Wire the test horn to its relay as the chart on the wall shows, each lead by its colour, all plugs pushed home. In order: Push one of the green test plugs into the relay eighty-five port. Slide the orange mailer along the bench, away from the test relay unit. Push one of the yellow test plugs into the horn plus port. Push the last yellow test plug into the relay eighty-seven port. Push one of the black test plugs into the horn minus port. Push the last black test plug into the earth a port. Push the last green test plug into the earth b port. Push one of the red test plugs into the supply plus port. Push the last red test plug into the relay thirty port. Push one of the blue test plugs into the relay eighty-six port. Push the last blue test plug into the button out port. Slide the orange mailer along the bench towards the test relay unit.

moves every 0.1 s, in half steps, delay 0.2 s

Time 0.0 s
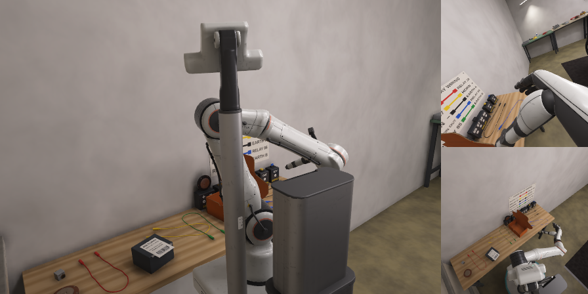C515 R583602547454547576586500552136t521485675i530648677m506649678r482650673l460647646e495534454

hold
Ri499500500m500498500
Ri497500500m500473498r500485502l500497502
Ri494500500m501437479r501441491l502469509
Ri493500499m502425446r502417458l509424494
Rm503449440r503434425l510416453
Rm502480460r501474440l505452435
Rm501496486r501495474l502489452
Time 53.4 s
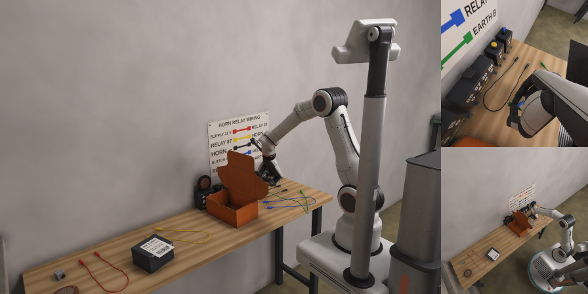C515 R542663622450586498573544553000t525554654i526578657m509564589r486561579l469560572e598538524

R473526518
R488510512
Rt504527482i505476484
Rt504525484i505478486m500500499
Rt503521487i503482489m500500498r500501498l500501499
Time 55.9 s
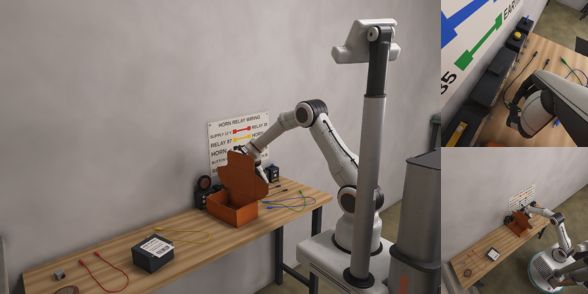C515 R526673633448586495571546553000t526553654i527578657m509564588r486562579l469559572e585551539

R492498511
R495498507
R497498506
R497496508
R497496506
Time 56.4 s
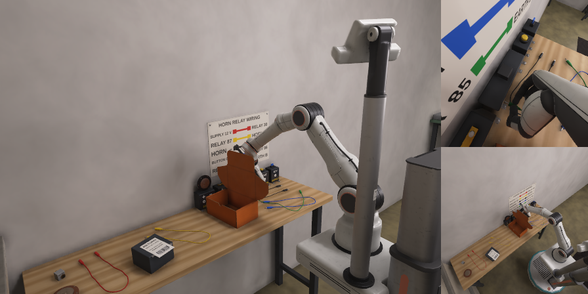C515 R523673637448585496571546553000t525553654i526578657m509564589r486562579l469559572e583554542

R497498506t503515491i503487493
Rt503518489i503485491
Rt504521488i504482489
R500496502t504524486i504479487
Rt505526484i505477485
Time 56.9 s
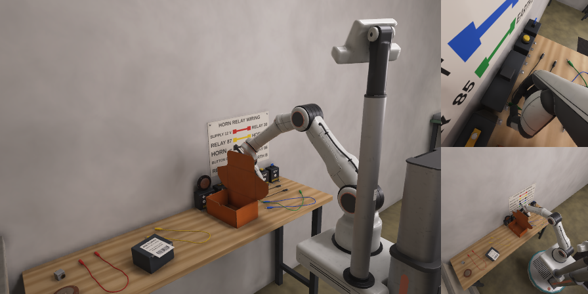C515 R522674639448585496571546553000t525553654i526578657m509564589r486562579l469559572e583555543

Rt505529481i506474482
hold
hold
R497496504
R495496507
R495496507
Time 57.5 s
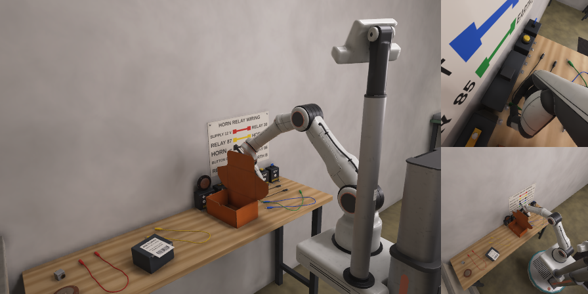C515 R522673639448585496571546553000t525553654i526578657m509564589r486562579l469559572e583555543

R495494507
R494494509
R492494513
R492494513
R492494511
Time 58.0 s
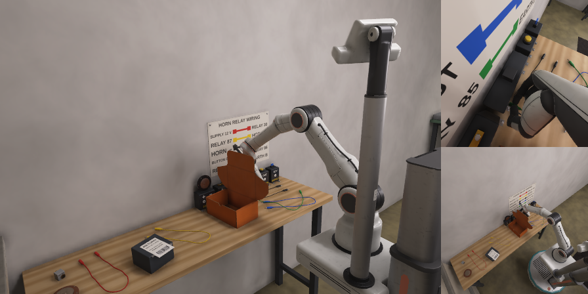C515 R521674640448586496571546553000t524554654i526578657m509564589r486562579l469559572e582556544

R494492509
hold
Rt504528482i506473480
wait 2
R494492509
R494492511
hold
R492490511502498500500
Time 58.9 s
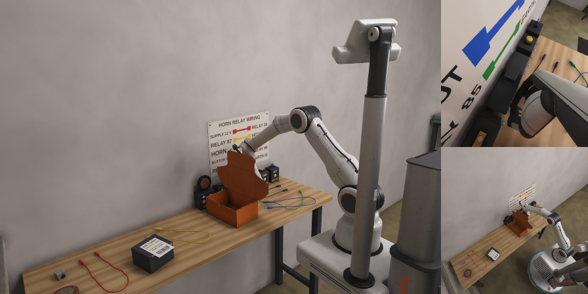C515 R520674641448585496571546553000t524554654i526578657m509564589r486562579l469559572e581557545

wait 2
R497492508
R499492504
R502492500
hold
R502492500
hold
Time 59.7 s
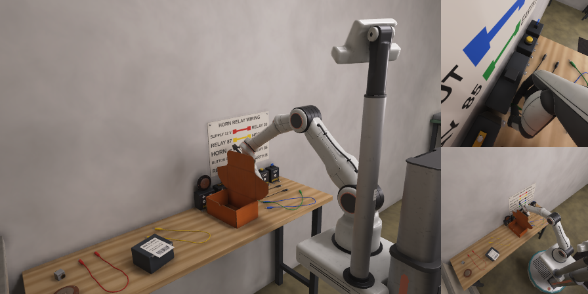C515 R520674641448585496571546553000t523554654i526578657m509564589r486562579l469559572e582557544

hold
R502498498
hold
hold
hold
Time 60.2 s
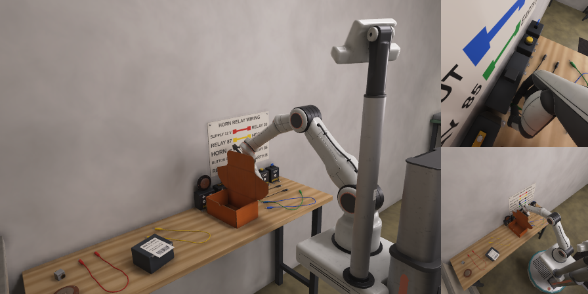C515 R520674641448585496571546554000t523554654i526578657m509564589r486562579l469559572e582556544

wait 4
Rt504520488i504480487
Rt501506497i501494497
Rt500499500i500501500
Rt500499500
Rt500498500i500502500
Rt500497500i500502500
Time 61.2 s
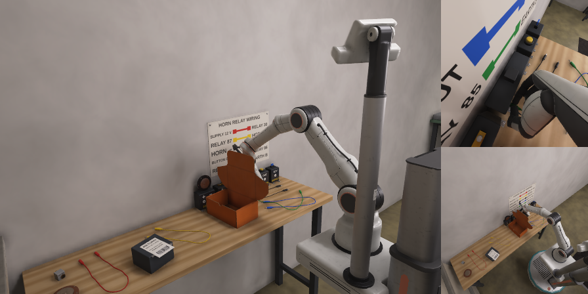C515 R521673641448585496571546554000t524553654i526579657m509564589r486562579l469559572e582556544

Rt500494500i499507500m500499503r500499502l500499502
Rt500493500i498508500m500499508r500497506l501498505
Rt501496500i499506500m500499508r500497509l502496506
Rm500500509r500499506l501498507
Rm500500508r500500505
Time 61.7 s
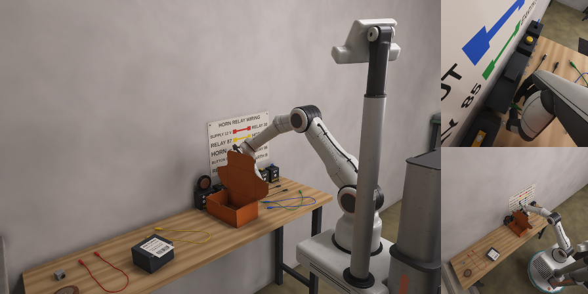C515 R521674641448585496571546554008t524546654i525587657m509563594r486559584l469557576e582556544

Rm500500503r500500503l500501504
R502496500m499500503r500500503l501500502
R504490499r500500502l501500502
R509484497m500500503r500499502l501500502
R515478496
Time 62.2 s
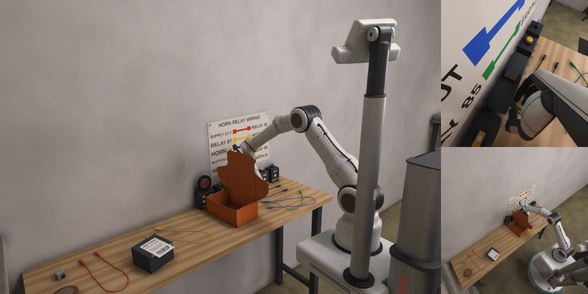C515 R521673641448585496571546554009t524545654i525589657m509562603r486559591l470556583e582556544

R519474495500498500500m500500501r500499502l500500501
R526468490498492502500
R531462483499484506500
R528468476500474512500
R521478471500466514500
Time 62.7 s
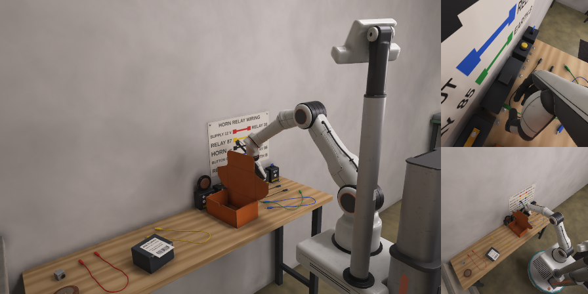C515 R525666639447585493568547557009t525545654i525589657m509562605r486557594l470556585e585552541

R514486474502464514500
R512490476502464514500
R510490477502466514500
R509490479504468513500
R507490483504468511500
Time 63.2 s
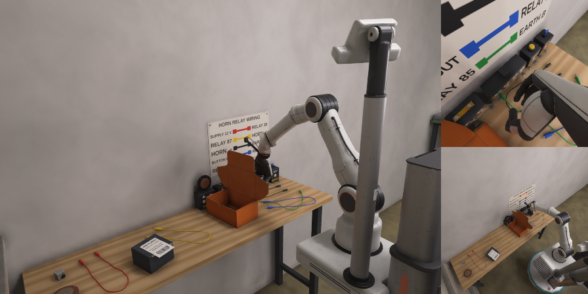C515 R530662631442578477541552575009t525545654i525589657m509562605r486557594l470556585e594545537

R507492483502466511500
R503494484501462508500
R502494486501460508500
R505498485503458509500
R509502483505458509500
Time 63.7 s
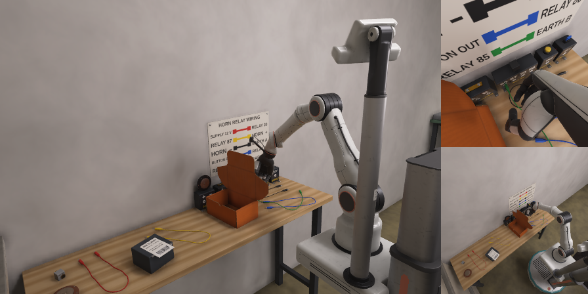C515 R531659626446574460509552585009t525545654i525589657m509562605r486557594l470556585e598545537

R515510484511460508500
R519516483517462509500
R520522479521464509500
R510524475523466508500
R483520469522464512500
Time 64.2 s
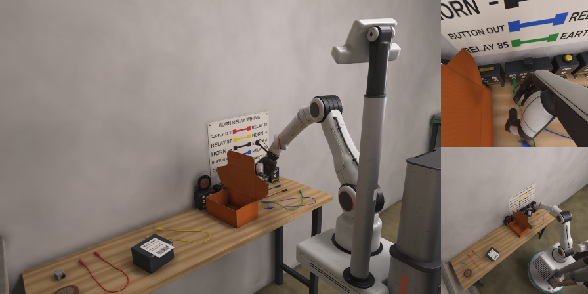C515 R535662621459576450472542586009t525545654i525589657m509562605r486557594l470556585e600547541

R457516463518460513500
R441522462512464514500
R439528466506474513500
R455532475503486509500
R475528482501494504500
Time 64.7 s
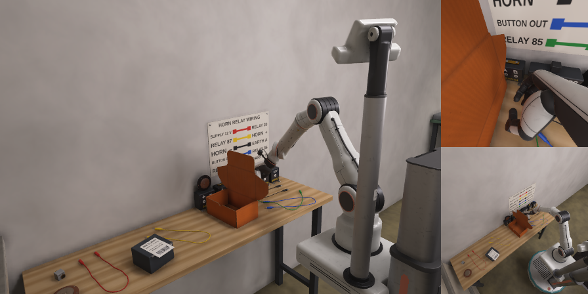C515 R526669613468581451440523577009t525545654i525589657m509562605r486557594l470556585e598549543

R491518491
hold
hold
hold
R493500493500502502500
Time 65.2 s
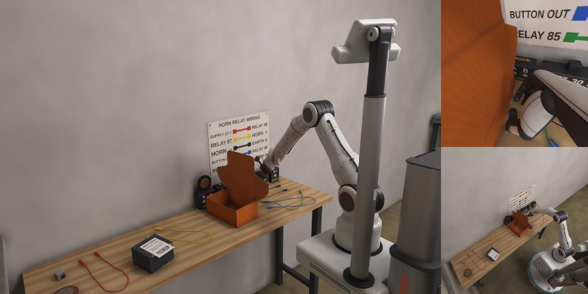C515 R521674610468580450436521574009t525545654i525589657m509562605r486557594l470556585e595552546

R484502487
R480502483
R483498481
R487496480
R489498480
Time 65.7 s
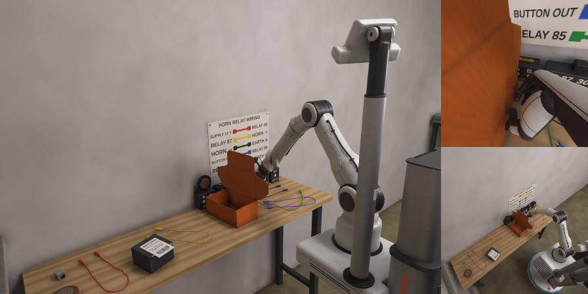C515 R517675607467580450436520574009t524545654i525589657m509562605r486557594l470556585e594552546

R486498475
R483498469
R482500463
R480498460
R480498460
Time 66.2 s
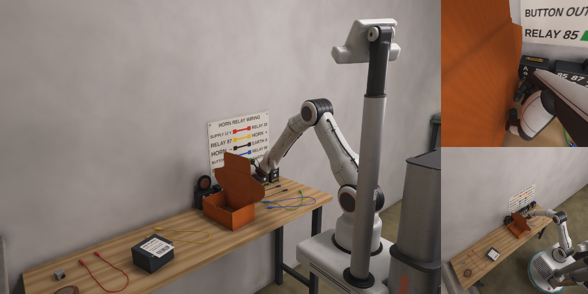C515 R513675601467580450436520574009t524545654i525589657m509562605r486557594l470556585e592550542

R478498460
R478498460
R478498460
R478498460
R480498460
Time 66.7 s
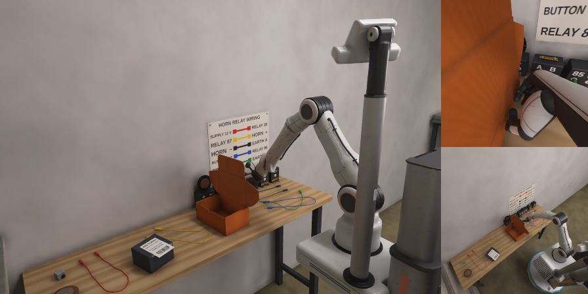C515 R507675590467580450436520574009t524545654i525589657m509562605r486557594l470556585e590547537

R480498460
R480498460
R478498460
R480498462
R478498460
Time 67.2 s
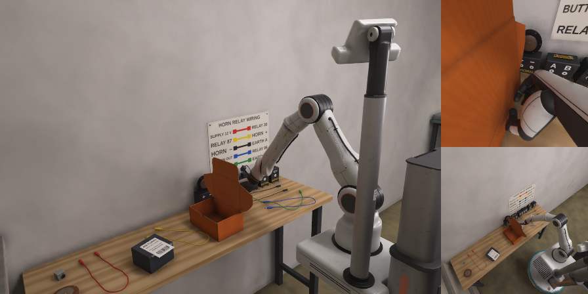C515 R500675579467580450436520574009t524545654i525589657m509562605r486557594l470556585e587545532

R480498460
R480498460
R480498462
R481498465
R483498467
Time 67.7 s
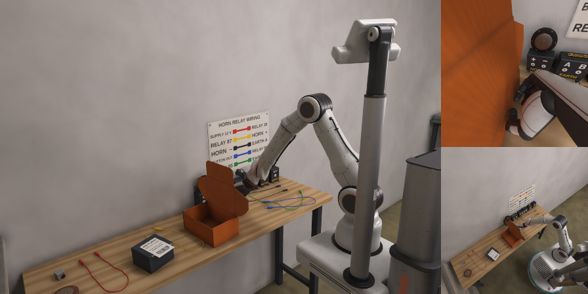C515 R494675568467580450436520574009t524545654i525589657m509562605r486557594l470556585e585543527

R486498473
R491498480
R503496494
R513496506
R515488510
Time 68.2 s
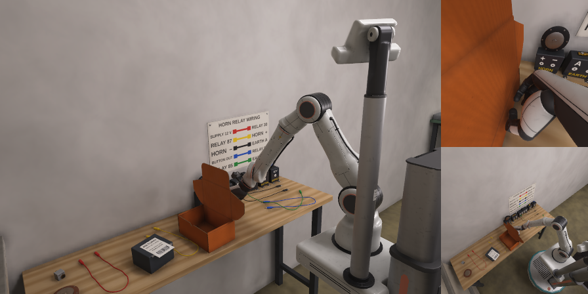C515 R490675561467580450436520574009t524545654i525589657m509562605r486557594l470556585e584542523

R511480508
R509476506
R510478504
R506484503
hold
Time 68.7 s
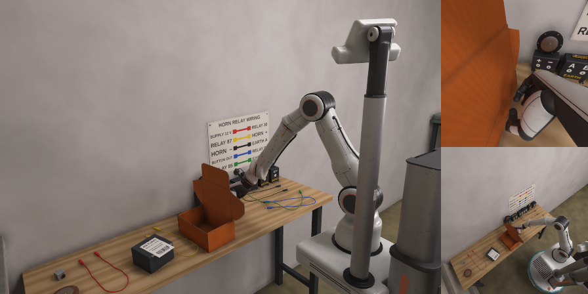C515 R493671563467580450436520574009t524545654i525589657m509562605r486557594l470556585e586541522

hold
hold
R506488503500502498500
R509480508501504496500
R514478516499510494500
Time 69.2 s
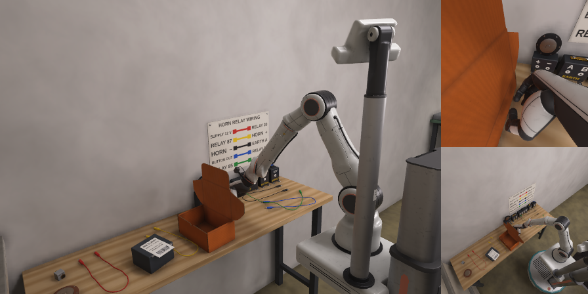C515 R493670564467580450437521574009t524545654i525589657m509562605r486557594l470556585e587540522

R518480525499514492500
R523480536500518490500
R525478547500524490500
R522476552502526490500
R515474555503526492500
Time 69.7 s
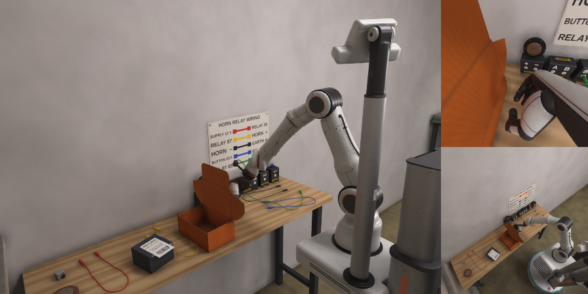C515 R497664571466582453449525582009t524545654i525589657m509562605r486557594l470556585e591538519

R509470556505524495500
R505464556507524497500
R497458554506524499500
R492450551506524501500
R484442548506522501500
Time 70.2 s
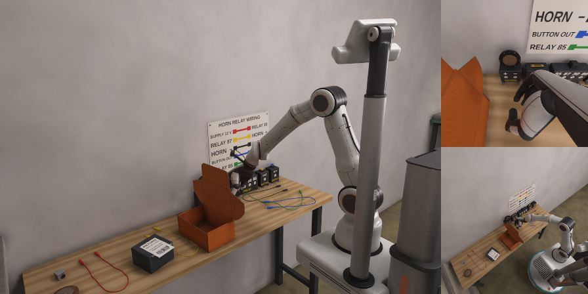C515 R500656587460585465471525592009t524545654i525589657m509562605r486557594l470556585e594536517

R475434545504520501500
R461420538504520501500
R455408529504520499500
R448396518503518494500
R444392507503518492500
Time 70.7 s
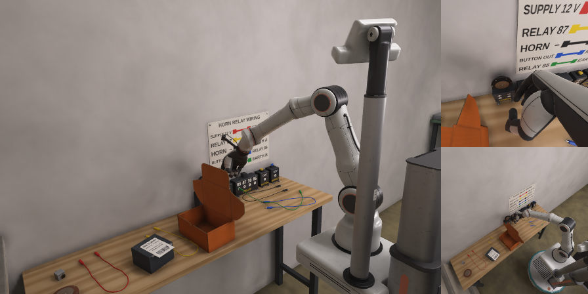C515 R492638600453585476491522597009t524545654i525589657m509562605r486557594l470556585e594535515

R442390495503520492500
R442388483503520492500
R440394468503518494500
R434406455502516498500
R422430443499510504500
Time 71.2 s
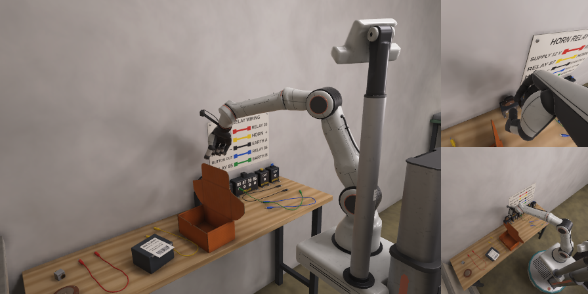C515 R476608600455588488511519598009t524545654i525589657m509562605r486557594l470556585e589536512

R411458435497502508500
R403492434496494510500
R401522436496488510500
R406546440494486509500
R412562441494486509500
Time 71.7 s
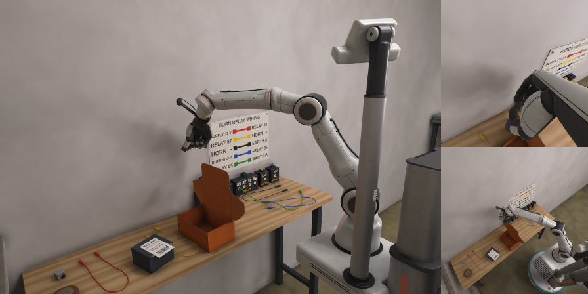C515 R453597585451587489514520597009t525545654i525589657m509562605r486557594l470556585e577541511

R424576443497490506500
R434584443498494500500
R442594442501498494500
R450600443504502490500
R458604447508506487500
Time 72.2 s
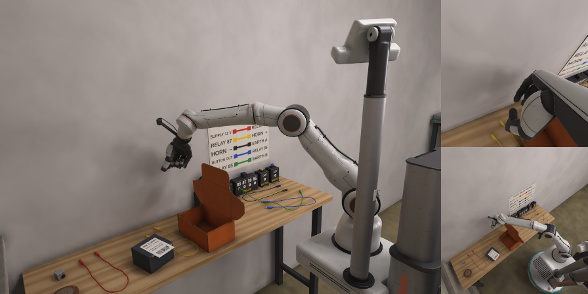C515 R430616569451585483506523597009t525545654i525589657m509562605r486557594l470556585e563550511

R464606450511510483500
R468608448513510484500
R470608449514510486500
R476610450514508488500
R481606452514508490500
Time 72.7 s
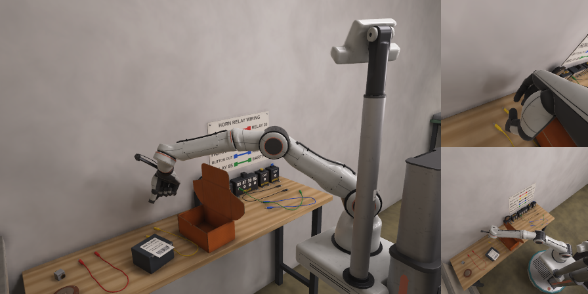C515 R419646556463593494516513598009t525545654i525589657m509562605r486557594l470556585e545568506

R490596460511506492500
R497582467509504495500
R503562478505502497500
R506542487
R505520495500500500500
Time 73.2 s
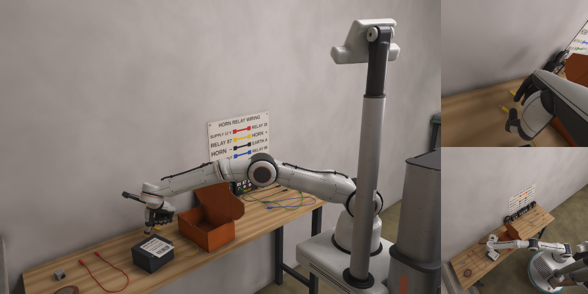C515 R416673545471596506522501597009t525545654i525589657m509562605r486557594l470556585e533590498

R505504497
hold
hold
R495506505
R489512508500502500500
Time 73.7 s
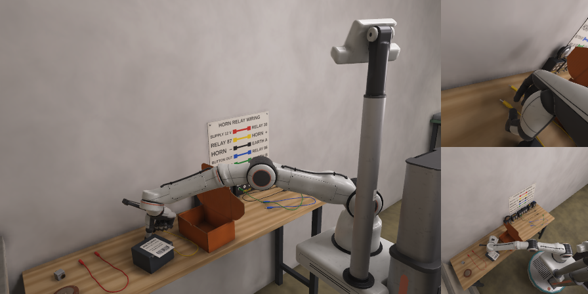C515 R416677544472596506522500597009t525545654i525589657m509562605r486557594l470556585e532592497

R486516510
R487514508
R493514505
R498514500502500502500
R502510498
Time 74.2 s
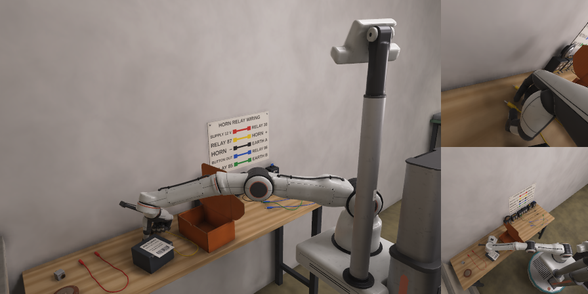C515 R412681546472596506523500597009t525545654i525589657m509562605r486557594l470556585e529603498

R502506498
R502502500
R504502499
R504502499
Rt500504500i500495500
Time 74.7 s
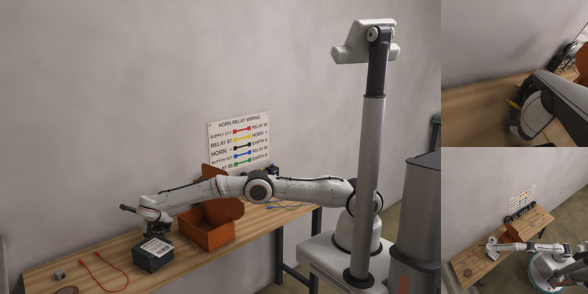C515 R412684547471596507523500597009t525545654i525589657m509562605r486557594l470556585e529606498

hold
Ri500495500
Rt499502500i500495500
Rt500502500
Rt500503500i501495500
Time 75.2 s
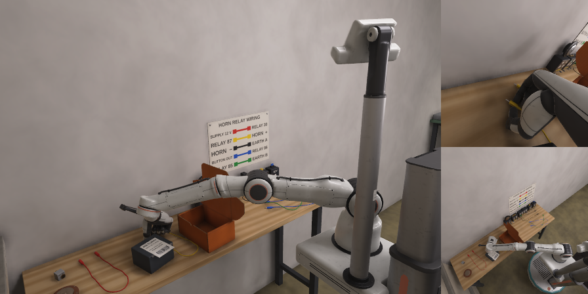C515 R412684547471595507523500597003t525549654i525584656m509562605r486557594l470556585e529606498

Rt500503500i501495500
Rt500499500i500499500
Rt501510495i502491494m500500498r500500498l501500498
Rt503521489i504481487m500500495r500500496l501500496
Rt504528484i505475482r500500496
